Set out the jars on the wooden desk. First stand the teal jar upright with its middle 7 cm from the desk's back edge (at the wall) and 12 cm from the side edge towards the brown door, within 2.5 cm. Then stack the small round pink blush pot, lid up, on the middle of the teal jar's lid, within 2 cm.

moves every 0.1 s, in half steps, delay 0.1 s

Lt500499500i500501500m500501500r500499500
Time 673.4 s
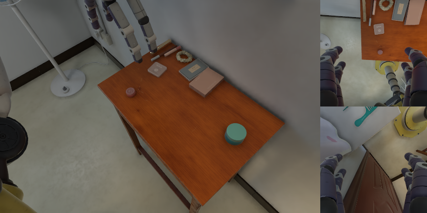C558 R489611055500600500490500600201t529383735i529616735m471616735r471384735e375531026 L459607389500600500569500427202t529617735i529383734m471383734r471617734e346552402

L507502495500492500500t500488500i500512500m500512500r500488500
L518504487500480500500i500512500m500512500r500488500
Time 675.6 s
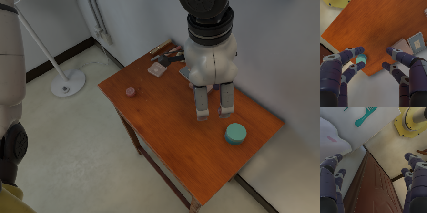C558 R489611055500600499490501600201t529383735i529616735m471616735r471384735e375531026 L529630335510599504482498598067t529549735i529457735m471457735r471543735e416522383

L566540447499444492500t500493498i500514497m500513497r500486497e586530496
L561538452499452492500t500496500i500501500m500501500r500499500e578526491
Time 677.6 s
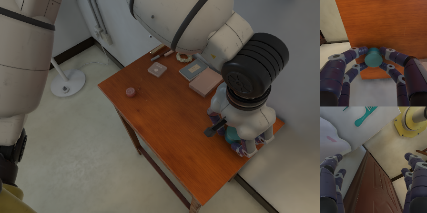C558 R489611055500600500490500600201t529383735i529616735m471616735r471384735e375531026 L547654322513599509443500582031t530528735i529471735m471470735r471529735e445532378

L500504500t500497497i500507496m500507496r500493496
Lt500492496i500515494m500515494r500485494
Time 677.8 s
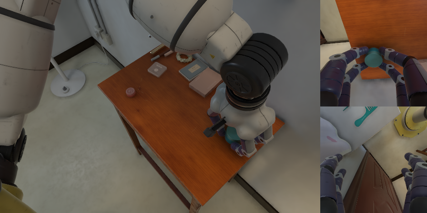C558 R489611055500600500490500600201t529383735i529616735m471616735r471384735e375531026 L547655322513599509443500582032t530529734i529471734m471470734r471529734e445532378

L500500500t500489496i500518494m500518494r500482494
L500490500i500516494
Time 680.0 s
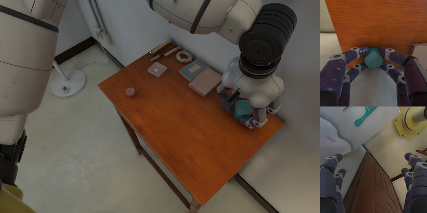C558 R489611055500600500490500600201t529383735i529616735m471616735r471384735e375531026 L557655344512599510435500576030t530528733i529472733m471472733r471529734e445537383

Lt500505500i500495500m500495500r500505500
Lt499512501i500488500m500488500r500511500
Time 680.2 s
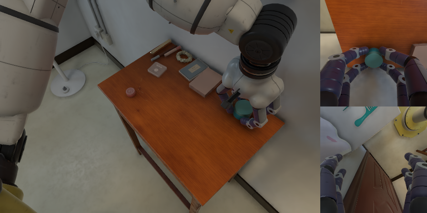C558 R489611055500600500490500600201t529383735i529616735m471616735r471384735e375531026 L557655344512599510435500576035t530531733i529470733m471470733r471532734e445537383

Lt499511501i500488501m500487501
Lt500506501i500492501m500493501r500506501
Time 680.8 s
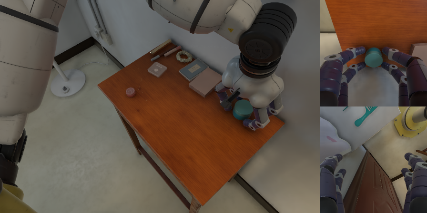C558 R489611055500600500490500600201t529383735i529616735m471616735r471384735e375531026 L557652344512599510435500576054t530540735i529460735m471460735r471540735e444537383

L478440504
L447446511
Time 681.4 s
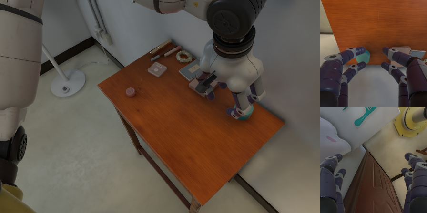C558 R489611055500600501490499600201t529383735i529616735m471616735r471384735e374532026 L536641348513599510435501576054t530540734i529460734m471460735r471540735e422536394

L384504525497500509500e411536553
L384504523497500509500e413542549
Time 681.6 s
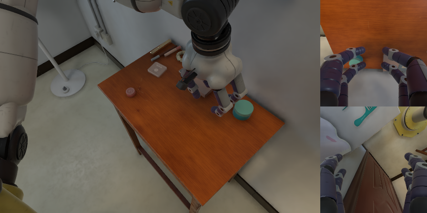C558 R489611055500600501490499600201t529383735i529616735m471616735r471384735e374532025 L524641351513599508435502576054t530540734i529460734m471460735r471540735e411540400

L384504525496498511500e413550549
L384506525496498511500e419564548
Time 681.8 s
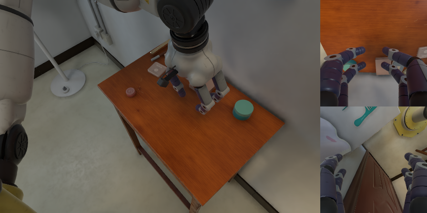C558 R489611055500600501490499600201t529383735i529616735m471616735r471384735e374532025 L512641353511599507435502576054t530540734i529460734m471460735r471540735e401547406

L389504526496500513500
L394504523498500512500
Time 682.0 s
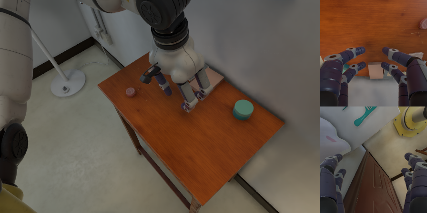C558 R489611055500600501490499600201t529383735i529616735m471616735r471384735e374532025 L500642355510599505435503576054t530540734i529460734m471460735r471540735e391556412

L404504522
L418504519500498510500e458574527
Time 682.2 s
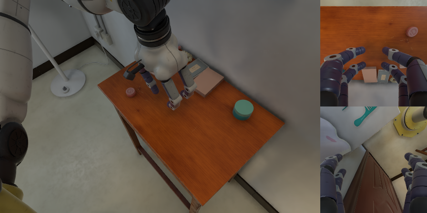C558 R489611055501600501490499600201t529383735i529616735m471616735r471384735e374532025 L491642357509600504435503576054t530540734i529460734m471460735r471540735e383566416

L432504517500498510500e473570523
L446504515500498510500
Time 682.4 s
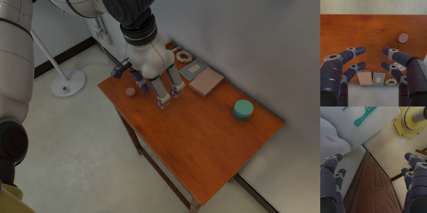C558 R489611055500600501490499600201t529383735i529616735m471616735r471384735e374532025 L483642359508600503435503576054t530540734i529460734m471460735r471540735e379578420

L449504510500500510500
L449504512500500510500
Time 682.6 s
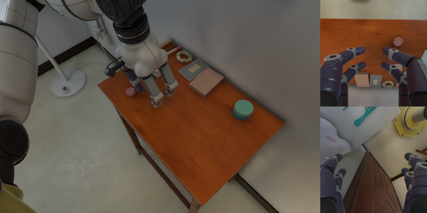C558 R489611055500600501490499600201t529383735i529616735m471616735r471384735e374532026 L478642360507600502435503576054t530540734i529460734m471460735r471540735e378588422

L461504512
L475504508
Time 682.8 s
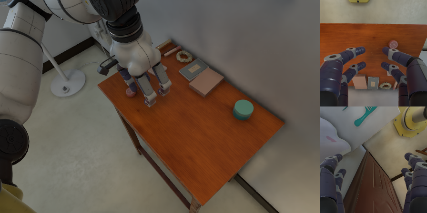C558 R489611055500600500490500600201t529383735i529616735m471616735r471384735e374532026 L474642361506600501435503576054t530540734i529460734m471460735r471540735e380600424

L483504505
L485504507
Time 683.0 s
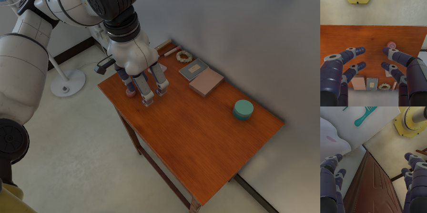C558 R489611055500600500490500600201t529383735i529616735m471616735r471384735e375531026 L473643361505600501435502576054t530540734i529460734m471460735r471540735e381603424

L489504506
L490504504
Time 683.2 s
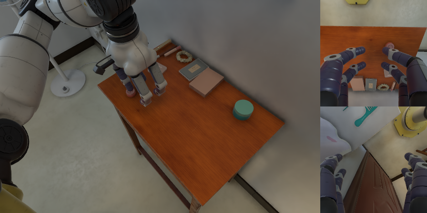C558 R489611055500600500490500600201t529383735i529616735m471616735r471384735e375531026 L472643361504600502435501576054t530540734i529460734m471460735r471540735e382606425

L490502502e494488499
L490500502e479466497
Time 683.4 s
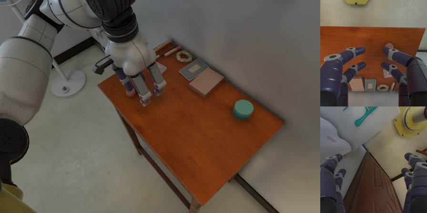C558 R489611055500600500490500600201t529383735i529616735m471616735r471384735e375531026 L471643361503600502435501576054t530540734i529460734m471460735r471540735e383608425

L488498504503500504500e471454497
L490498502e480478499
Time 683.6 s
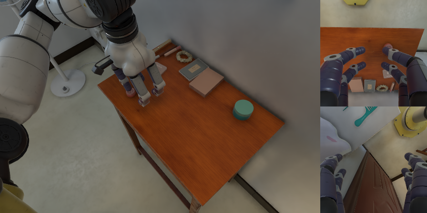C558 R489611055500600500490500600201t529383735i529616735m471616735r471384735e375531026 L470643361502600503435500576054t530540734i529460734m471460735r471540735e380603424

L490504504498500500500e479488497
L490500504e475494498
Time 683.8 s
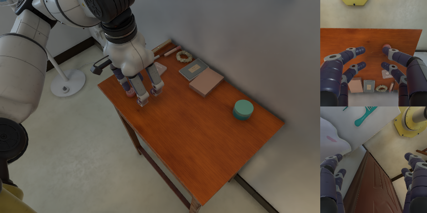C558 R489611055500600500490500600201t529383735i529616735m471616735r471384735e375531026 L469643362502600503435499576054t530540734i529460734m471460735r471540735e378602424

L488500502e471486497
L488502502
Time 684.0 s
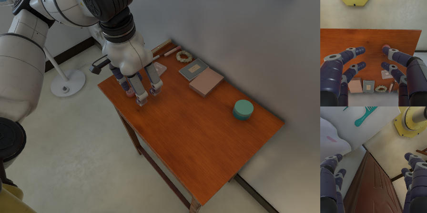C558 R489611055500600500490500600201t529383735i529616735m471616735r471384735e374532026 L468643362502600502435500576054t530540734i529460734m471460735r471540735e375601424

L488502502
L490502502
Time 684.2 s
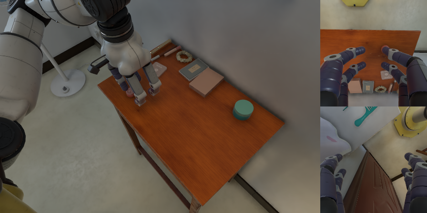C558 R489611055500600500490500600201t529383735i529616735m471616735r471384735e375531026 L466644362502600502435500576054t530540734i529460734m471460735r471540735e373598423

L492500501
L492500503498500500500e472472492
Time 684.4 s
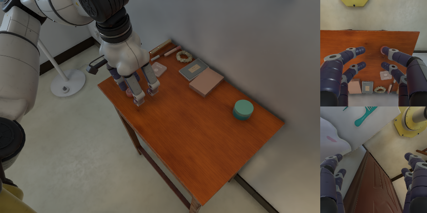C558 R489611055500600500490500600201t529383735i529616735m471616735r471384735e374531026 L466644362502600502435500576054t530540734i529460734m471460735r471540735e370596423

L490500504e474470490
L490500502
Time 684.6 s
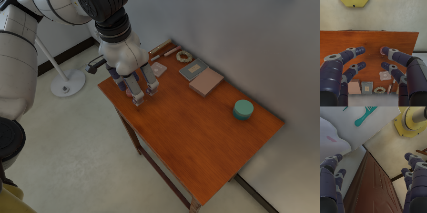C558 R489611055500600500490500600201t529383735i529616735m471616735r471384735e375531026 L465644363502600501435500576054t530540734i529460734m471460735r471540735e368593422

L490500502
L490500502
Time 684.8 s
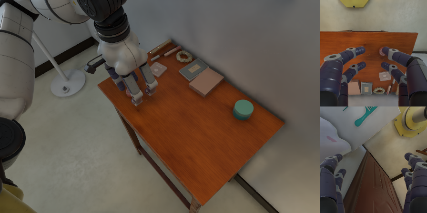C558 R489611055500600500490500600201t529383735i529616735m471616735r471384735e375531026 L464644363502600501435500576054t530540734i529460734m471460735r471540735e365591421

L490500502
L490502502
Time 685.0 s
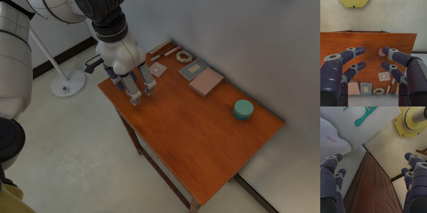C558 R489611055500600500490500600201t529383735i529616735m471616735r471384735e374531026 L463644363502600501435500576054t530540734i529460734m471460735r471540735e363590421

L471504507498500502500
L449510510
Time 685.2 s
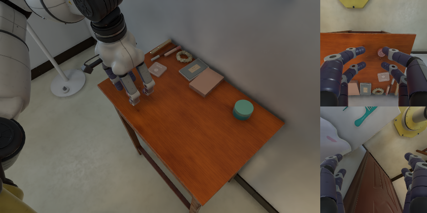C558 R489611055500600500490500600201t529383735i529616735m471616735r471384735e374531026 L461645363501600501435500576054t530540734i529460734m471460735r471540735e360587419

L443510511498500502500e402434457
L455508509e416432455
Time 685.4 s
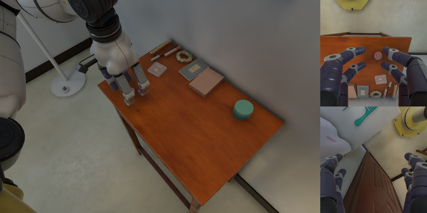C558 R489611055500600500490500600201t529383735i529616735m471616735r471384735e375532026 L454646365500600501435500576054t530540734i529460734m471460735r471540735e349581415

L477504506e450454470
R500500500 Le479478485
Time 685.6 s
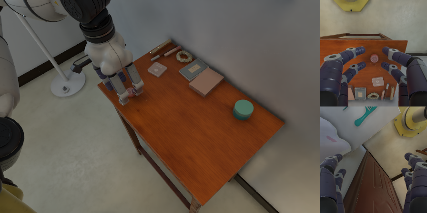C558 R489611055500600500490500600201t529383735i529616735m471616735r471384735e374531026 L451646365500600500435500576054t530540734i529460734m471460735r471540735e344575411

hold
hold
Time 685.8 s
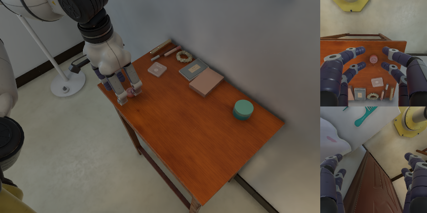C558 R489611055500600500490500600201t529383735i529616735m471616735r471384735e374531026 L451646365500600500435500576054t530540734i529460734m471460735r471540735e343574411

L500516500
L500534502t500495500i500505500m500505500r500495500
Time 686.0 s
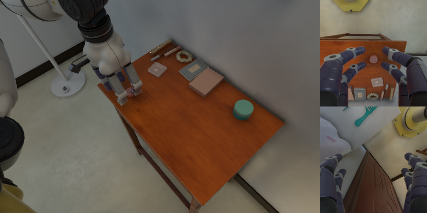C558 R489611055500600500490500600201t529383735i529616735m471616735r471384735e375531026 L451647365500600500435500576054t530540734i529460734m471460735r471540735e343574411

L500546502
L500542500t500491500i500510500m500510500r500490500
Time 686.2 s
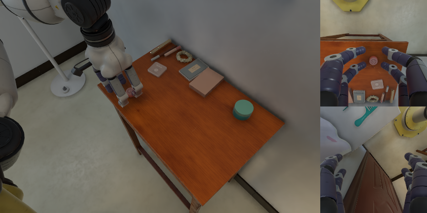C558 R489611055500600500490500600201t529383735i529616735m471616735r471384735e375531026 L451652366500600500435500576046t530536734i529464734m471464735r471536735e343574411

L498532498t500488500i500512500m500512500r500488500
L500518498t500488500i500512500m500512500r500488500
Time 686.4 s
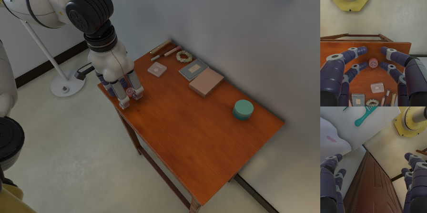C558 R489611055500600500490500600201t529383735i529616735m471616735r471384735e375531026 L451656365499600500435500576033t530529735i529470735m471470735r471530735e343574411

L500508500t500499499i500502499m500503499r500497499
Lt500500499i500503498m500507497r500493497
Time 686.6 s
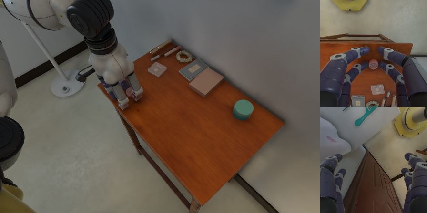C558 R489611055500600500490500600201t529383735i529616735m471616735r471384735e375531026 L451657365500600500435500576023t530524734i529476734m471471735r471529736e342574410

Lt500497497i500508496m500512494r500487494
Lt500493497i500511496m500515494r500485494
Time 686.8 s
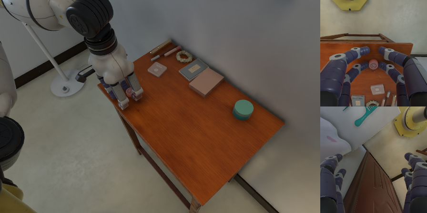C558 R489611055500600500490500600201t529383735i529616735m471616735r471384735e375531026 L451657365500600500435500576021t530524733i529478732m471471734r471528734e342574410

Li500508497
L500498500
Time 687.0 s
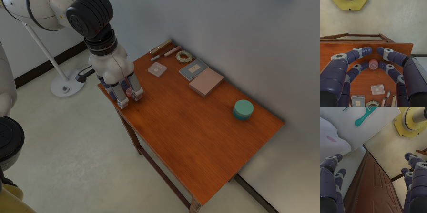C558 R489611055500600500490500600201t529383735i529616735m471616735r471384735e375531026 L451657365500600500435500576009t530520731i529484730m471472734r471528734e342574410

L500490500
L500480500e503506504
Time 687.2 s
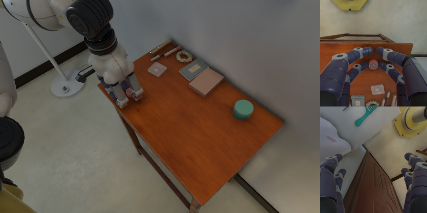C558 R489611055500600500490500600201t529383735i529616735m471616735r471384735e375531026 L451656365500600500435500576008t530519731i529485730m471472734r471528734e342574410

L500466500
L500460500
